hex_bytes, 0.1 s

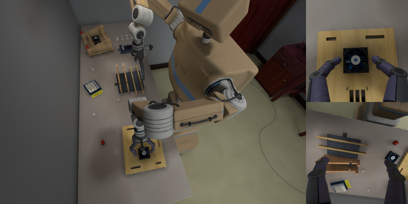R -59 629 638, 1 100 0, 38 0 -93, 126, tips 0 -74 146, 0 74 147. L -19 793 163, 9 89 -45, -98 1 -19, 71, tips 0 43 146, 0 -45 146. Base. Camera 841, 4 85 52, 100 -4 0

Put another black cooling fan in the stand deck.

7B87BD8017FE7F771D0008008008008008008007987ED7297FC78F8306748007EE802800800800800800800
